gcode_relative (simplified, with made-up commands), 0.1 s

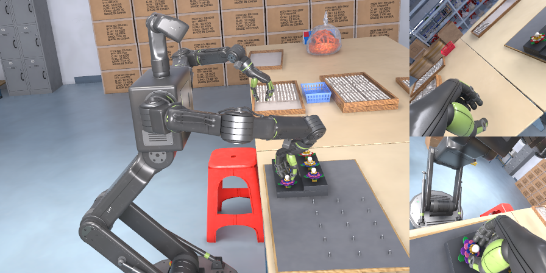R 451 -132 73, 0 0 -100, -71 70 0, 24, tips 15 28 124, 21 67 125, 4 67 125, -13 67 122, -28 69 109. L 356 383 202, -1 0 -100, -100 5 1, 25, tips 15 -27 125, 21 -66 125, 4 -67 125, -13 -67 122, -28 -69 109. Base. Camera 447 -1673 815, -16 92 -35, 99 14 -9

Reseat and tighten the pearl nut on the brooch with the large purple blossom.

T1 G91 G1 X0.4 Y0.3 Z-0.1 A-0.2 B0.0 C9.8 S24.5
T2 G91 G1 X0.0 Y0.0 Z0.0 A0.0 B0.0 C0.0 S24.6
